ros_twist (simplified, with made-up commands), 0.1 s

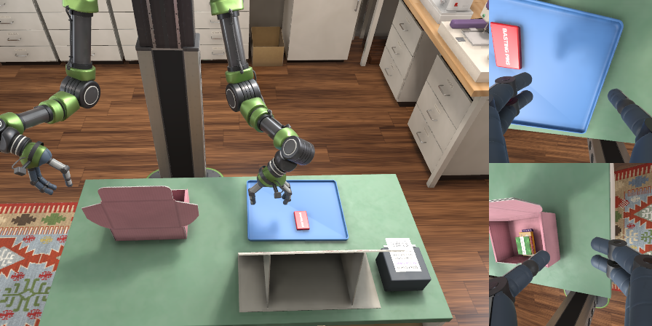R 543 -255 1057, 24 37 -90, 0 -93 -38, 48, tips 0 -33 145, 12 32 146, -12 32 146. L 546 398 956, 1 0 -100, 7 -100 0, 89, tips 0 54 145, 12 -52 147, -12 -52 147. Base. Camera 1308 270 1971, -68 4 -74, 4 100 1

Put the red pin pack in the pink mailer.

right_twist: {linear: {x: 0.000, y: 0.000, z: 0.000}, angular: {x: 0.00, y: 0.00, z: 0.00}}
right_gripper: {position: 0.048}
right_thumb: {thumb_x: 0.000, thumb_y: 0.000, thumb_z: 0.000}
right_index: {index_x: 0.000, index_y: 0.000, index_z: 0.000}
right_middle: {middle_x: 0.000, middle_y: 0.000, middle_z: 0.000}
left_twist: {linear: {x: 0.057, y: 0.227, z: -0.018}, angular: {x: -0.01, y: 0.08, z: -0.05}}
left_gripper: {position: 0.089}
left_thumb: {thumb_x: 0.000, thumb_y: 0.000, thumb_z: 0.000}
left_index: {index_x: 0.000, index_y: 0.000, index_z: 0.000}
left_middle: {middle_x: 0.000, middle_y: 0.000, middle_z: 0.000}
cmd_vel: {linear: {x: 0.000, y: 0.000}, angular: {z: 0.00}}
